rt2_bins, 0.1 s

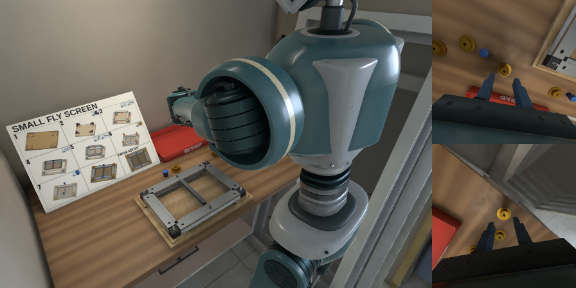R 456 -298 892, 0 0 -100, -73 -69 0, 39. L 477 -123 892, -1 0 -100, 1 100 0, 39. Base. Camera -208 524 1479, 61 -58 -54, -71 -71 -4

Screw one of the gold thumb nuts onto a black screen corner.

0 128 128 128 128 128 128 165 128 128 128 128 128 128 165 128 128 128
